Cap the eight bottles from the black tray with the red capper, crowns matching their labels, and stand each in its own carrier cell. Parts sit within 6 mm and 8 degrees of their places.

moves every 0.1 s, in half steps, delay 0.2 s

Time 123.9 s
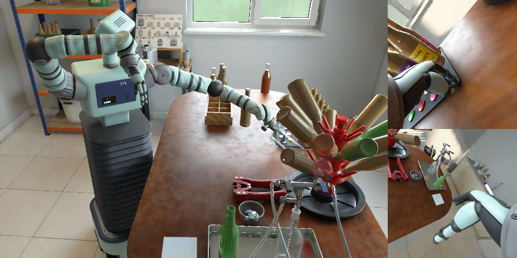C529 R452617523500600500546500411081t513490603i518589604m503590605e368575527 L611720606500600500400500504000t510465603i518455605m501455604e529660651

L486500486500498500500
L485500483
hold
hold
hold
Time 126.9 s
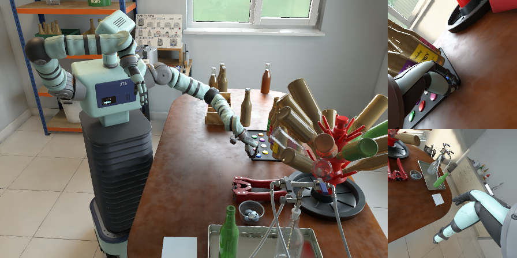C529 R452617523500600500546500411081t513490603i518589604m503590605e367575527 L570719576501600501400501506000t511462603i519453605m501453606e525670649

L440502486498510503500
L439500490500510503500
L438500492500510503500
L439500490499508502500
L439500493499508502500
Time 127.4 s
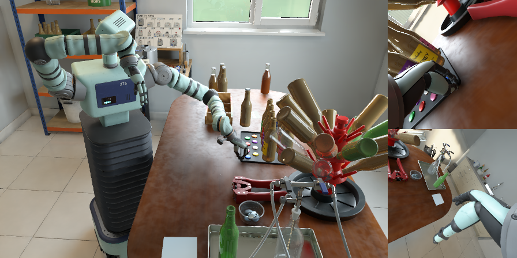C529 R452617523500600500546500411081t513490603i518589604m503590605e367575527 L556719574501600500401501513000t511462603i518453605m501453606e523673651

L438500495500510503500
L438502495500510503500
L438502495499510502500
L438500497499510502500t506478488m503514493
L437500499500510503500
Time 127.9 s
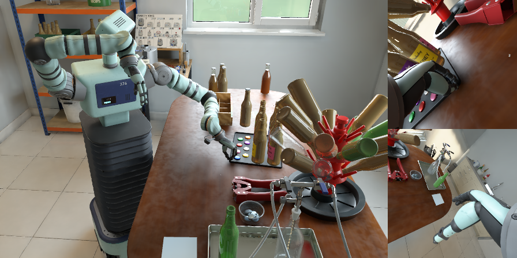C529 R452617523500600500546500411081t513490603i518589604m503590605e367575527 L542719573501600500402501521000t511462603i518453605m501453606e520676653

L437502499500510503500
L437502499500508503500
L439500500500508503500
L439500500499510502500
L438500502499510502500
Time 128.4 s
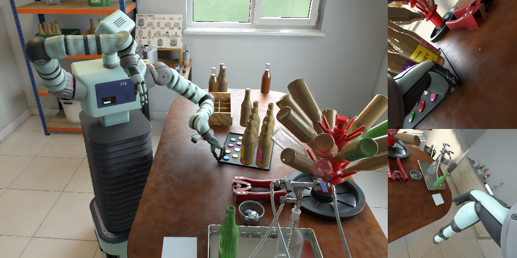C529 R452617523500600500546500411081t513490603i518589604m503590605e367575527 L528719573501600500404501529000t511462603i518453605m501453606e517680654

L438502502500508503500
L439502503500508503500t506480489
L442500503500508503500
L448500502500508503500
L455500503
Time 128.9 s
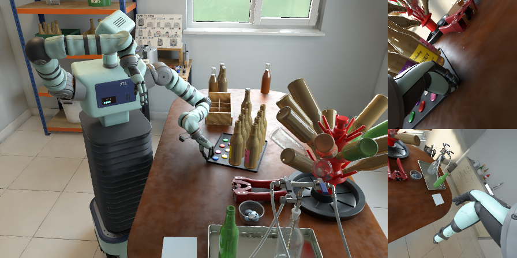C529 R452617523500600500546500411081t513490603i518589604m503590605e367575527 L515719574501600500407501536000t511461602i518453605m501452606e513685654

L462502503499504502500t504480489i498520490m503513494
L468502502499504502500
L474500500502504501500
hold
hold
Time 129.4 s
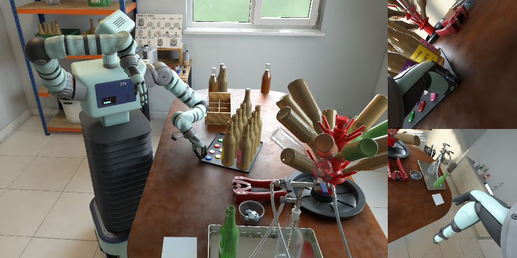C529 R452617523500600500546500411081t513490603i518589604m503590605e368575527 L507719574501600499408501540000t511457601i517452606m501452607e510688654

hold
L502502501t503490495i500512495m502508496
L512502501t500501500i500501500m500501500
L512502501i500499500m500499500
L509502502500500500500t499500499i499497500m499497500
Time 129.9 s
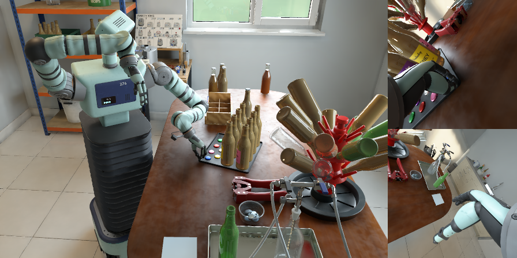C529 R452617523500600500546500411081t513490603i518589604m503590605e367575527 L507719574500600500409500540000t512459602i518452606m501452606e510688653

Lt499500499i499496500m499496500
Lt499500499i500496500m500496500
Lt499507501i500496500m501496500
Lt499510502i501499500m502498499
Lt499512502
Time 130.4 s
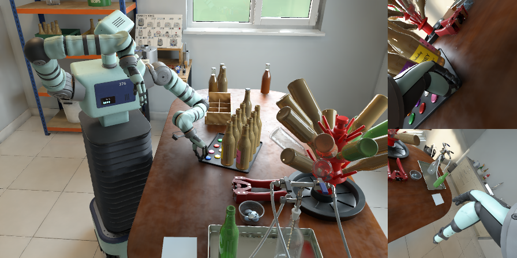C529 R452617522500600500546500411081t513490603i518589604m503590605e368575527 L508719574500600500409500541003t513463602i517448606m501448607e511687654

Lt499514503m502501499
L498502503t499514503
Lt500506502
Lt500498500
hold
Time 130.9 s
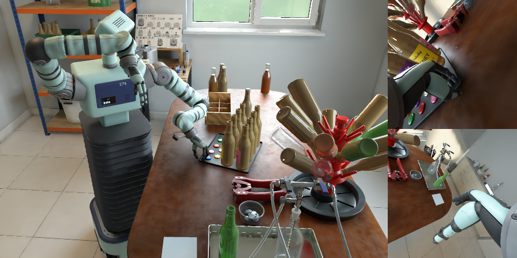C529 R452617522500600500546500411081t513490603i518589604m503590605e368575527 L509719574500600500409500540018t512478605i518448606m503447605e511687654

Lt500496499
Lt500496500i500504500m500503500
Lt500495500i500506500m500505500
Lt500495500i500507500m500505500
Lt500495500i500507500m500505500
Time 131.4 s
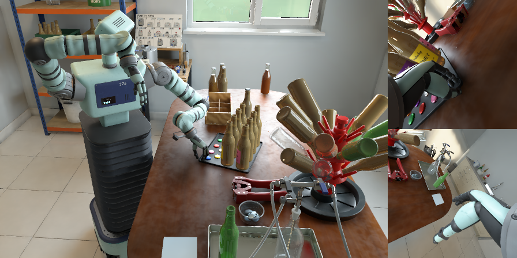C529 R452617522500600500546500411081t513490603i518589604m503590605e368575527 L509719575500600500409500540012t512473605i518449606m504449605e511687655

Li500506499m500505500
Lt500500499m500505500
Lt501489496i499509497m500503498
L499500502t503477490i498515493m500504496
Lt504470484i498519489m501507495
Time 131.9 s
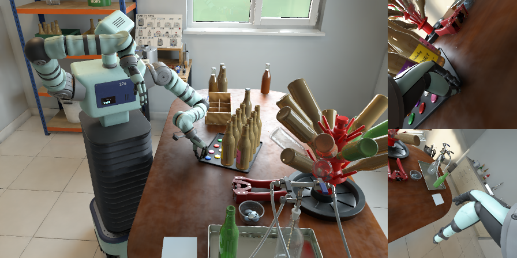C529 R452617522500600500546500411081t513490603i518589604m503590605e368575527 L509719575500600500409500540001t512470605i518457606m504457606e511687655

Lt504471485
Lt504471485i497519490
hold
hold
hold
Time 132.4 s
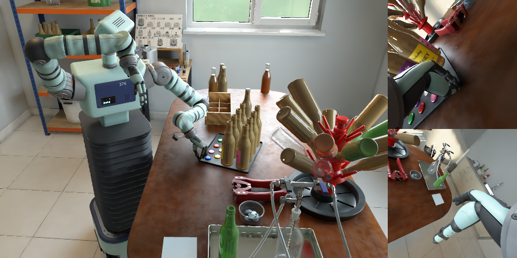C529 R452617522500600500546500411081t513490603i518589604m503590605e368575527 L509719575500600500409500540000t513467604i518458605m505457604e511687655

B497498498
B487491491
B474481482
L479500501 B464474475
B459471472
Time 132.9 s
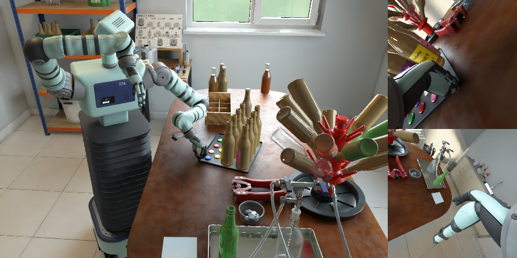C529 R449618523499600501544501410081t513490603i518589604m503590605e364575529 L507719575501600500409501541000t512464603i518455606m505454605e509686655

Lt504483490i497526487m499513494 B460472473
B467476478
B478484486
Li497523488m499511494 B491494494
hold
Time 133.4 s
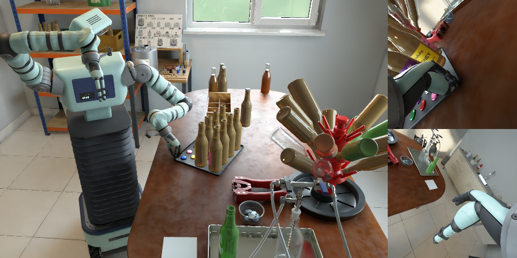C529 R413617532500600500536500407081t513490603i518589604m503590605e333575544 L476719577501600500413501550000t513459601i518454607m505453606e489687656

hold
hold
hold
hold
Lt504477487i497521489m500509495
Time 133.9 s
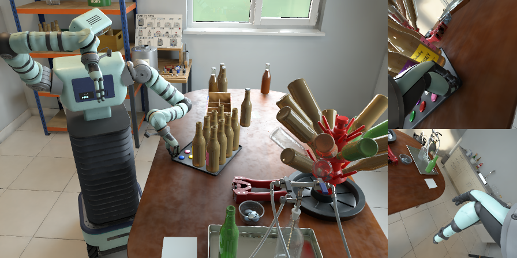C529 R413618532500600500535500406081t513490603i518589604m503590605e330575546 L476719577500600500414500551000t512462602i519457605m504456604e487687656

hold
hold
L500496500t503484492i498515493m500506497
Lt501495498i500505498m500502499
L499494502t500501500i500499500m500499500
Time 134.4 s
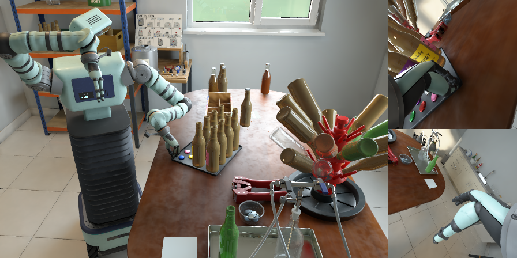C529 R413617532500600500535500406081t513490603i518589604m503590605e330575546 L476719577500600500414500551000t512462602i518457606m505457604e487687656

L499492502t500501500i500498500m500498500
L497486500t500502500i500498500m500497500
L497478500t500502500i500497500m500497500
L497468500t500509501i500489500m500493500
L499460502t500509502i499492500m499493501
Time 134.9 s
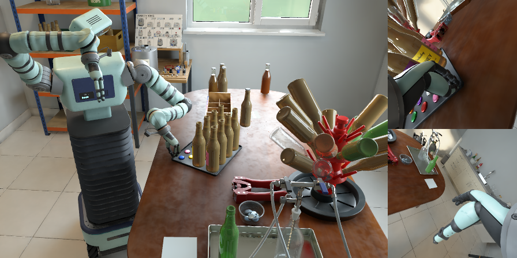C529 R414617532500600500535500406081t513490603i518589604m503590605e330575546 L476717577500600500414500551000t512464602i519455606m505454604e487687656

L499462502t501508502
L497470500
L497482500
hold
Lt500501500
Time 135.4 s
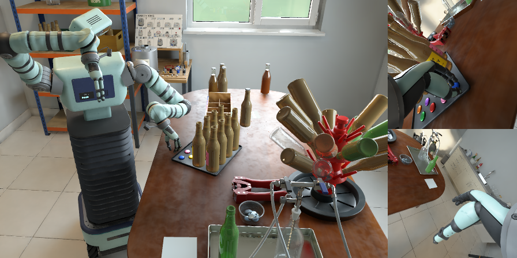C529 R414617532500600500535500406081t513490603i518589604m503590605e330575546 L476709577500600500414500551015t513474604i518446606m504447605e486689653

hold
hold
B501499507
B504498519
B506498532
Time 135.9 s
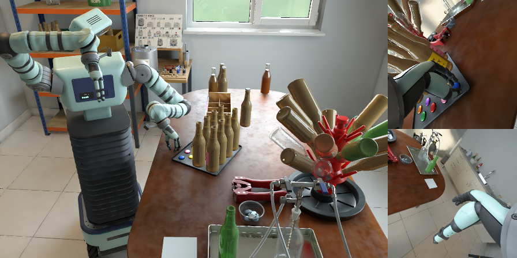C529 R414617532500600500535500406081t513490603i518589604m503590605e330575546 L476708577500600500414500551016t513474604i518446606m504447605e486689653

B509497543
B511496553
L499496502 B513496562
B514496569
B514495573
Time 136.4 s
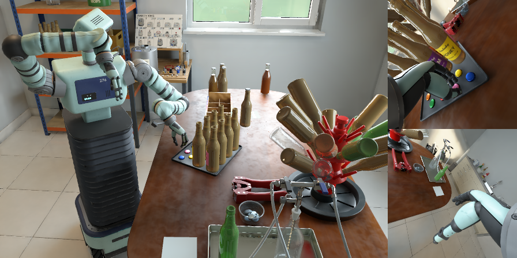C529 R430617535500600500549500413081t513490603i518589604m503590605e343575537 L485708589500600500407500537016t513475604i518446606m504447605e483689664

B514495574
B515495573
B514495569
B513495563
B511496555
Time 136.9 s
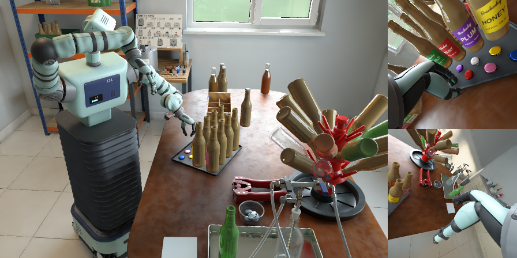C529 R458617547500600500572500430081t513490603i518589604m503590605e374575526 L496708614500600500400500510016t513475604i518446606m504447605e474689686

B509497546
B506498534
B504498521
B502499509
hold
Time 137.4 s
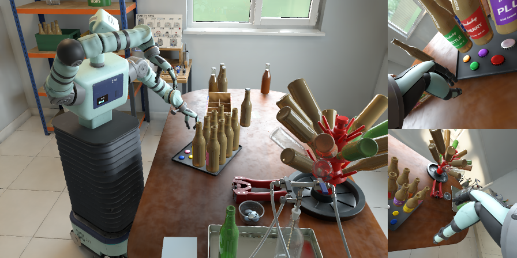C529 R474617559499600500583501444081t513490603i518589604m503590605e396575522 L499708632500600500400500492016t513475604i518446606m504447605e463689699

hold
hold
hold
Lt500502500i500498500
Lt499509502i499490502m500506495
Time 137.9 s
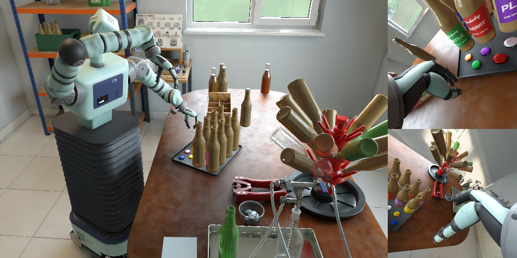C529 R474617559500600500583500444081t513490603i518589604m503590605e398575522 L499708632500600500400500491016t513475604i518446606m504447605e462689700

Lt500521502i498477502m500516480
Lt500528500i496472499m501515468
Lt501527497i496476496m501507468
Li498487496m501502481
Li499494498m501500490
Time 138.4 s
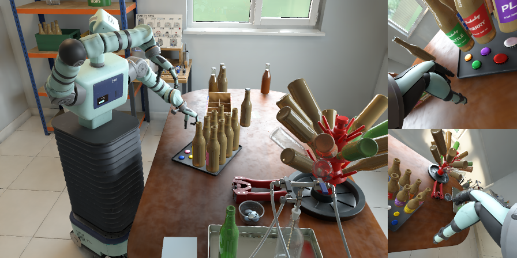C529 R474617559500600500583500444081t513490603i518589604m503590605e398575522 L499708632500600500400500491044t513498606i515420607m504463578e462689700

Lt500503499m500501495
Lm500500497
L498496499500506500500t500497501i500503501
L501496496500514500500t500498501i500502501
L501498493500524500500t500494501i500505501
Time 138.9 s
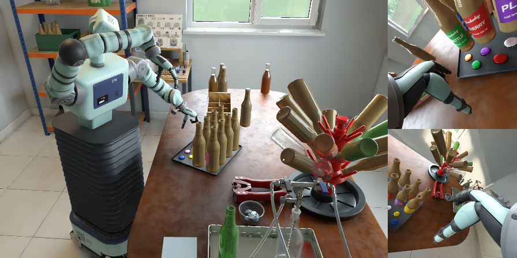C529 R474617559500600500583500444081t513490603i518589604m503590605e398575522 L499708632500600500400500492060t513510603i513411604m505463563e462689700

L503498492500532500500t500494502m500500499
L505498491500536500500t500486502i500510502m500500498
L504498488498536499500t499497499i499501498m500500499
L504496488498536499500t499497495i499503491m500500501
L505496491500538500500t500501494i500502489m500500501
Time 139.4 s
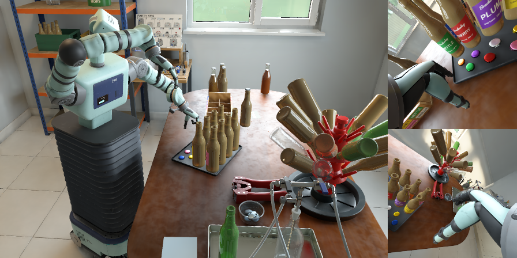C529 R474617559500600500583500444081t513490603i518589604m503590605e398575522 L500709630500600500402500519043t513499606i513424607m505463561e465681706

L505498491500538500500t500495490i500505487
L503498490500536500500t500497493i500502494
L503498490499536502500t500493491i500504495
L505498491499538502500i500504498
L505498491498538499500i500504498
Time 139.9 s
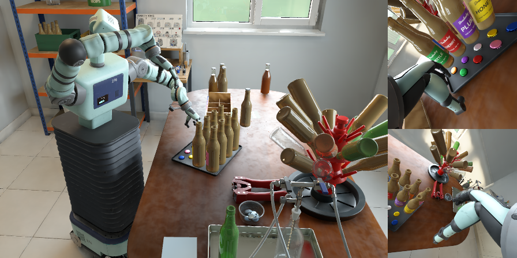C529 R474617559500600500583500444081t513490603i518589604m503590605e398575522 L502709627500600500414500552036t513494595i513429593m505463562e468673712

L504498488498536499500t500496499i500504500
L504498488500536500500t500495500i500502500
L503498490500538500500t500493499i501507498m500500498
L505496491500538500500t500499500i500502500m500500501
L505496491500536500500t500499500i500503500m500501500
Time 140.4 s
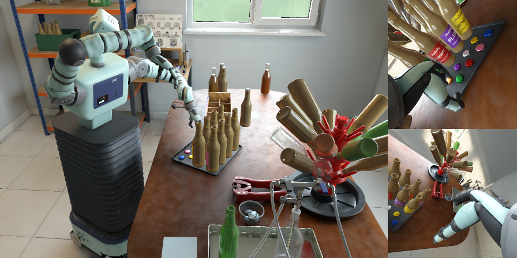C529 R474617559500600500583500444081t513490603i518589604m503590605e398575522 L504709624500600500438500578025t513487591i513435591m505463562e470666714

L505498491500536500500t501501500i500498501m500500501
L503498490500538500500
L504498488500538500500
L506498489500536500500
L505498491500536500500
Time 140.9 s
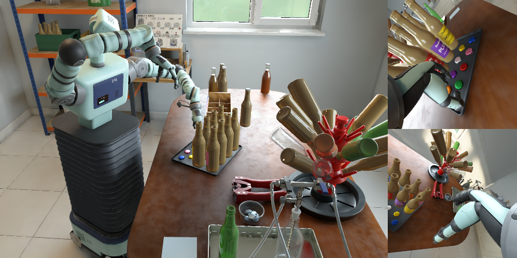C529 R474617559500600500583500444081t513490603i518589604m503590605e398575522 L505710622500600500469500595023t514485590i514437591m505464562e475660713

L503498490500538500500
L503498490500538500500
L503498490500538500500
L503498490500538500500
L506498489500536500500
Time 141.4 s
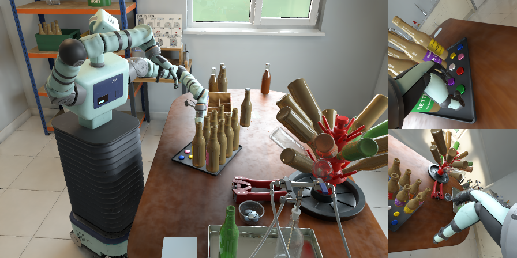C529 R474617559500600500583500444081t513490603i518589604m503590605e398575522 L507710619499600500504500600023t514485590i514436591m505463563e479660708

L506496489498536499500
L503498490500538500500
L502498491501534498500
L502498491501526498500
L501496496500518500500
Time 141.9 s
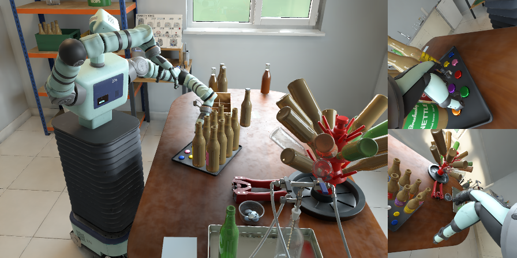C529 R474617559500600500583500444081t513490603i518589604m503590605e398575522 L509710616499600500539501592023t514485590i514436591m505463563e484662700

L500496497500508500500
hold
hold
hold
hold
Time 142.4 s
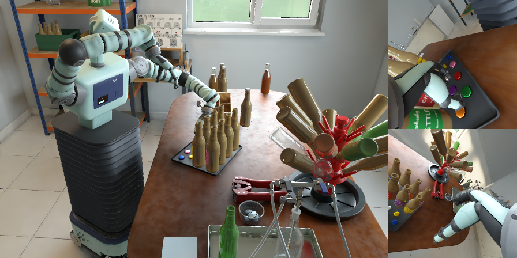C529 R474617559500600500583500444081t513490603i518589604m503590605e398575522 L509711615499600500549500587023t514485590i514436591m505463563e486663696

hold
L498498503
hold
hold
hold
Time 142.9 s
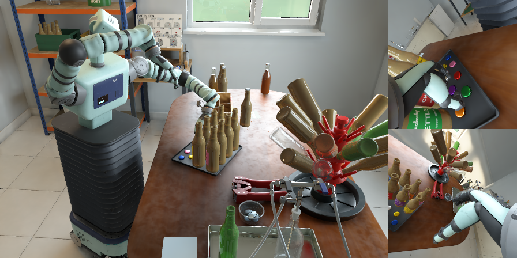C529 R474617559500600500583500444081t513490603i518589604m503590605e398575522 L509711615499600500549500587023t514485590i514436591m505463563e486663696

hold
hold
hold
L499512502
L500528503
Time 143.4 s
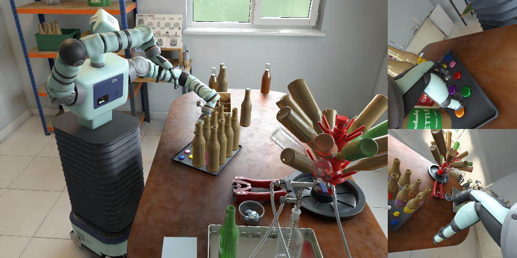C529 R474617559500600500583500444081t513490603i518589604m503590605e398575522 L509711615499600500549500587023t514485590i514436591m505463563e486663696

L502540504
L500544503
L499534502
L497520500
L496508499
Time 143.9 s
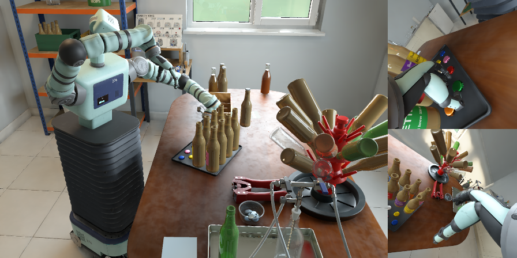C529 R474617559500600500583500444081t513490603i518589604m503590605e398575522 L510721616499600500549500587023t514485590i514436591m505463563e485668695

hold
hold
hold
L499498502
hold
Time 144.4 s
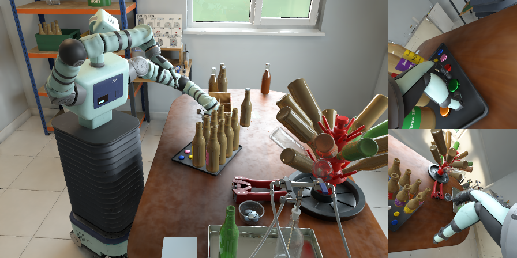C529 R474617559500600500583500444081t513490603i518589604m503590605e398575522 L510723616499600500549500587023t514485590i514436591m505463563e484669695

L498498499
hold
L497500500
Li499500500
L497498500
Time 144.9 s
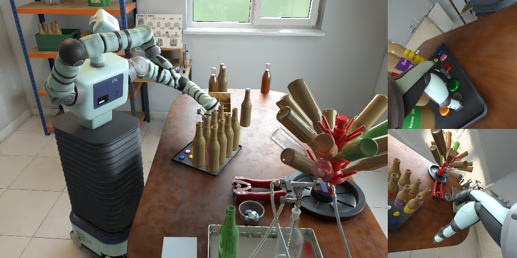C529 R474617559500600500583500444081t513490603i518589604m503590605e398575522 L510723616499600500549500587023t514485590i514436591m505463563e484670695

hold
hold
Lt500496500i500505500
hold
L498500499t500496500
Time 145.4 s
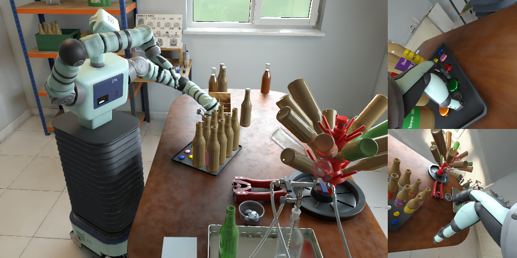C529 R474617559500600500583500444081t513490603i518589604m503590605e398575522 L510723616499600500549501587023t514485590i513437591m505463563e484670695

Lt500497500i500504501
Li500504501
Li500502501
Lt500500499i500501499m500500499
L499502502t500497499i500504499m500500497
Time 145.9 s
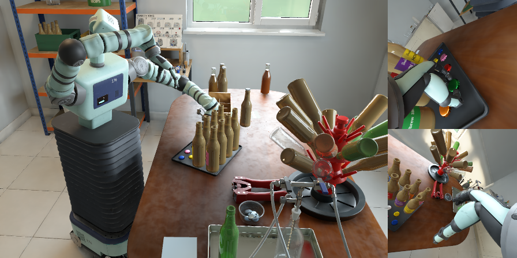C529 R474617559500600500583500444081t513490603i518589604m503590605e398575522 L510723616499600500549500587015t514481591i514443591m505463563e484670694

Lt500494498i501506498
L497500500t500495499m500500497
Lt500493498i501508498m500500497
hold
Lm500500497
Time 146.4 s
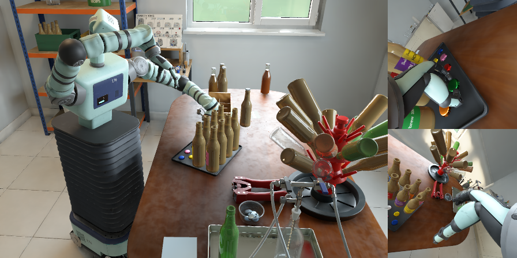C529 R474617559500600500583500444081t513490603i518589604m503590605e398575522 L510723616500600500549500587015t514480590i514442591m505463559e484670694

hold
hold
L497492500t501494498m500500498
L497480500
L498466499
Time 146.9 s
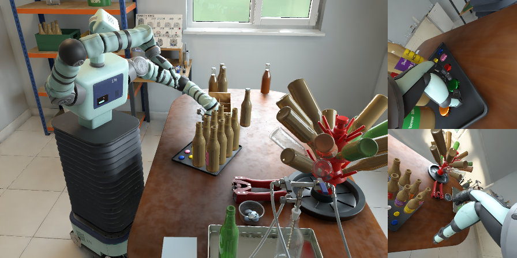C529 R474617559500600500583500444081t513490603i518589604m503590605e398575522 L510723616499600500549500587015t514480591i514442591m505463556e484670694

L497454500500496500500m500499498
L497436500500488500500
L498418499500482500500
L500404497500476500500
L501396498500474500500
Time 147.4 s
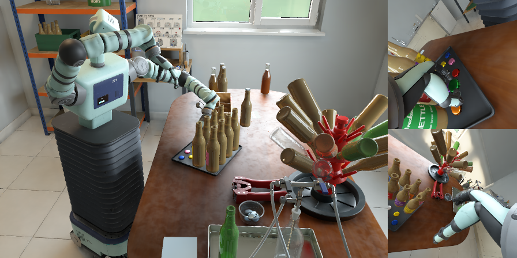C529 R474617559500600500583500444081t513490603i518589604m503590605e398575522 L510711616500600500543500590015t515480591i514443592m505462553e485664697

L503394500500474500500
L505394497500472500500
L508396496500472500500
L512396497500474500500
L517396495500474500500
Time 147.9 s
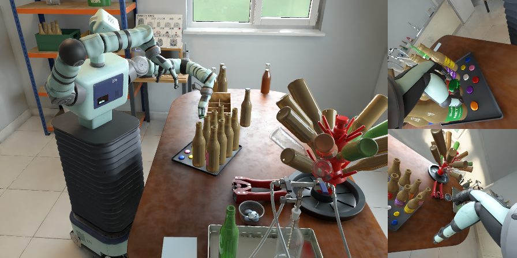C529 R474617559499600500583500444081t513490603i518589604m503590605e398575522 L512683616500600500519500598015t515480591i514443592m505462553e488647703

L523398493500472500500
L538408487500472500500
L555424482500472500500
L567464479500474500500
L572500480498478499500
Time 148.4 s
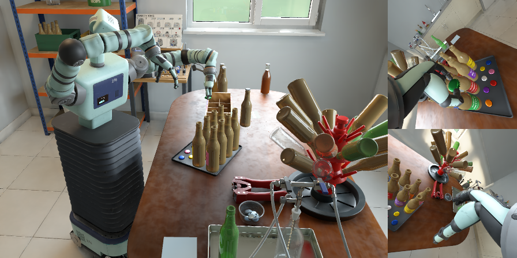C529 R474617559500600500583500444081t513490603i518589604m503590605e398575522 L520657613500600501493499600015t515480591i514443592m505462553e490632701

L555502485500482497500
L533490490500488497500
L512490494
hold
L497496500
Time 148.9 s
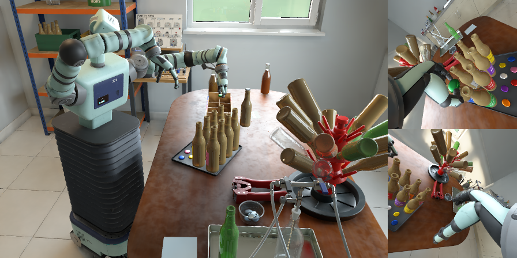C529 R474617559499600500583500444081t513490603i518589604m503590605e398575522 L535654609500600500476500597015t515480591i514443592m505462553e495632692

hold
hold
L496498499
hold
hold
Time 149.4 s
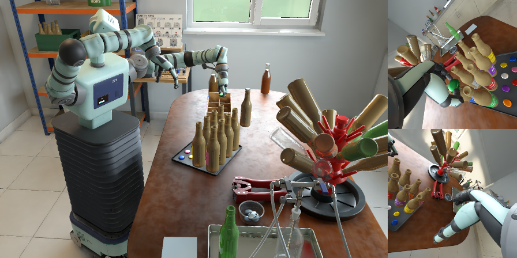C529 R474617559499600500583500444081t513490603i518589604m503590605e398575522 L535654609500600500476500597015t515480591i514443592m505462553e496632691

hold
L496508499t499493497
L496520499
L494534501
L494542501
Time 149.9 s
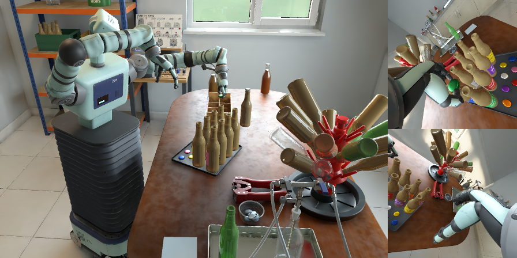C529 R474617559500600500583500444081t513490603i518589604m503590605e398575522 L535656609500600500476500597015t514480591i514443592m505462553e495633692

L496538499
L496530499
L497522500
L497512500
L497504500
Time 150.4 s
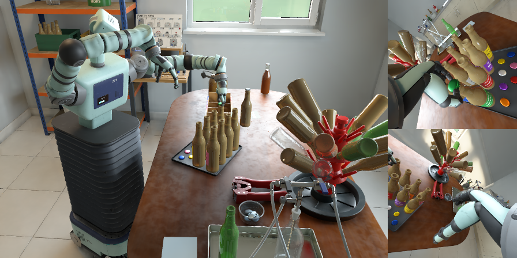C529 R474617559500600500583500444081t513490603i518589604m503590605e398575522 L534666609500600500476500597015t514480591i514443592m505462553e494638693

Lt500496499i501506498
Lt500499499i500502499
Lt500501500i500499500
Lt500502500
L497498500t500503500i500498500
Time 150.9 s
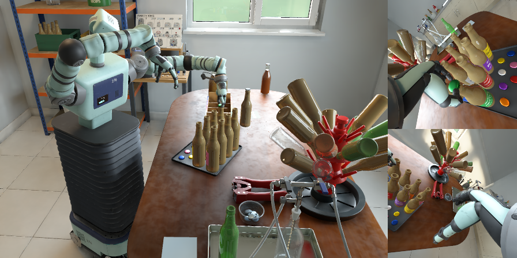C529 R474617559500600500583500444081t513490603i518589604m503590605e398575522 L534667609500600500476500597015t513480590i514443591m505462553e494638694

Lt500503500i500497500
Lt499504500i499494500m500500502
Lt500503500m500501505
Lm500502506
Li500499500m500501506
